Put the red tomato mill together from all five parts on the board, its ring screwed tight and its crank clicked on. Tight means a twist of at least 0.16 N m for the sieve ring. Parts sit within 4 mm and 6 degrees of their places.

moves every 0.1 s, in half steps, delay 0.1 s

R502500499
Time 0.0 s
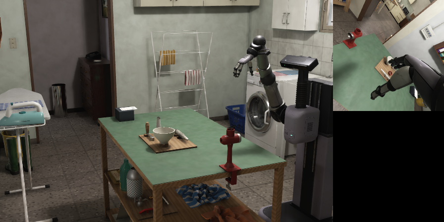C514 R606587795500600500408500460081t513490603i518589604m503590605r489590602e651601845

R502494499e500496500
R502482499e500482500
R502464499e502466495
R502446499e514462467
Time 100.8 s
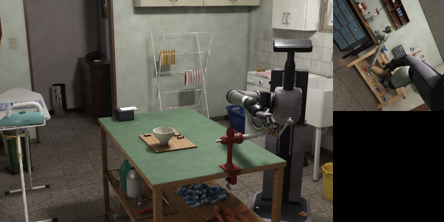C514 R623640706511583445545447428018t513524604i520553605m505554605r491536547e597623820

B526524493
B530528492
B534532490
B537535489
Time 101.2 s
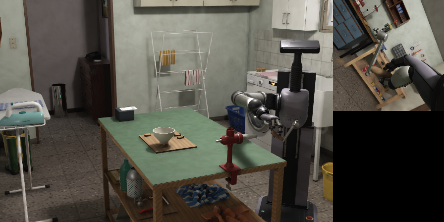C514 R627640693510583445543446427018t513524604i520553605m505554605r491536547e602623808

B540537489
B544540488
B546542487
B548544487
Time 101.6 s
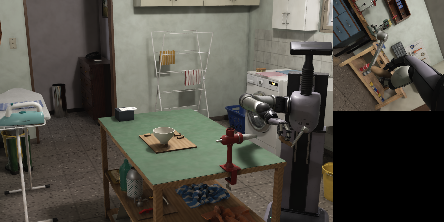C514 R631640669507583445540447425018t513524604i520553605m505554605r491536547e612623784

B550546486
B552548485
B553548485
B554549486
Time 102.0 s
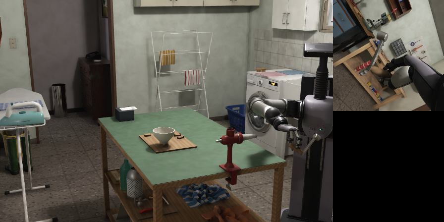C514 R634640648505583444537447424018t513524604i520553605m505554605r491536547e619623766

B554549485
B553549485
Rt501516495m499493497 B553549485
B552548486
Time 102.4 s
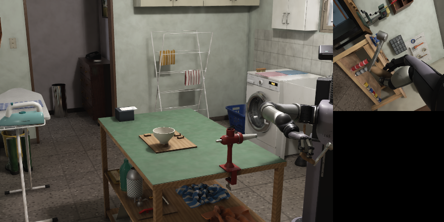C514 R637640621503583444533447422018t513524604i520553605m505554605r491536547e627623740

B551547486
B549546486
B548544486
B545541487
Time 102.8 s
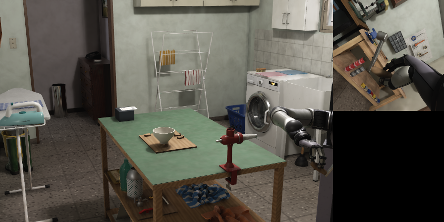C514 R639641596500583444530447421018t513524604i520553605m505554604r491536547e634623715

B542539489
B539536490
B536533490
B532530490
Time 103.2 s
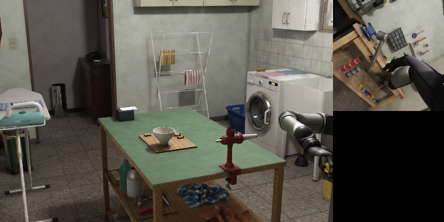C514 R640640575498583444527447420018t513524604i520553605m505554604r491536547e639623694

B528526492
B525522493
B521519494
B516515496
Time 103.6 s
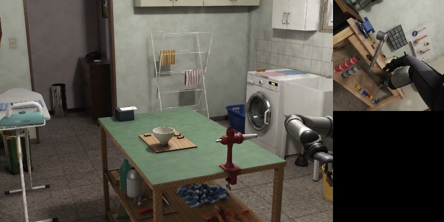C514 R639640562497583444525447419018t513524604i520553605m505554604r491536547e642623680

B511511497
B506507498
B503502499
B504499498
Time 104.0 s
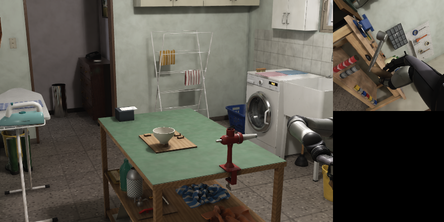C514 R640640557496583444525447419018t513524604i520553605m505554604r491536547e643623674

B509497495
B516495492
B522493489
B528491485
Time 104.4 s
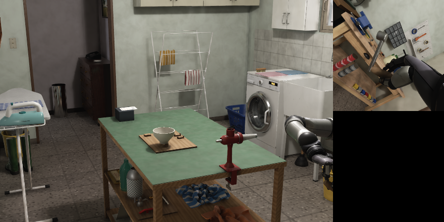C514 R631640556495583444523447419018t513524604i520553605m505554604r491536547e637623671

B534489482
B540488479
B545486476
B549484474
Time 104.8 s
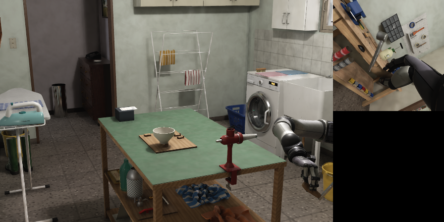C514 R612640553492583445518447418018t513524604i520553605m505554604r491536547e627623668

B553483472
B557481470
B560480468
B563479467
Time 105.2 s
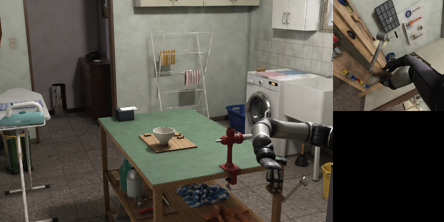C514 R580640549487583446511447416018t513524604i520553605m505554604r491536547e606623664

B565478465
B567478464
B568478464
B569477464
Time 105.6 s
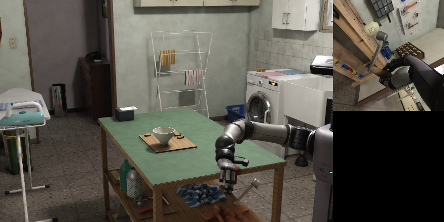C514 R536640550481583447501447415018t513524604i520553605m505554604r491536547e572623660

B569477463
B568477463
B567478465
B565478466
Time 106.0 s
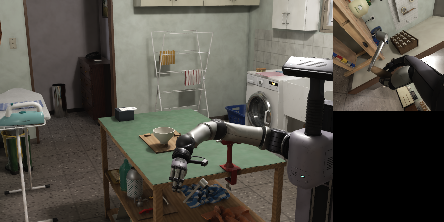C514 R501641554476583450493447416018t513524604i520553605m505554604r491536547e551623660

B563479467
B560480468
B556482470
B552483472
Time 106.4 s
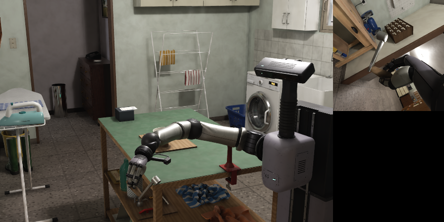C514 R465641562471583452484447417018t513524604i520553605m505554604r491536547e525623663

B549484474
B544486477
B539488480
B533490482
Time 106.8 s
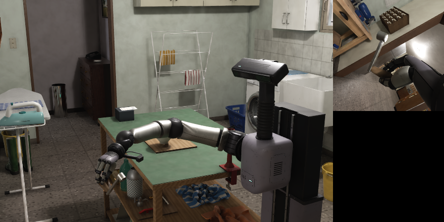C514 R439641571468583455478447418018t513524604i520553605m505554604r491536547e505623667

B527491485
B521493489
B515496492
B509498495
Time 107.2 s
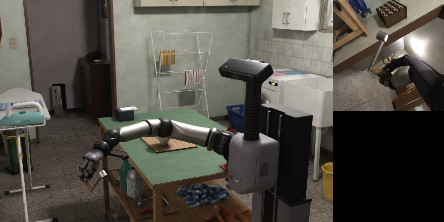C514 R425641576466583456475447419018t513524604i520553605m505554604r491536547e494623670

hold
hold
R515520495493496503500
R528548494486492504500
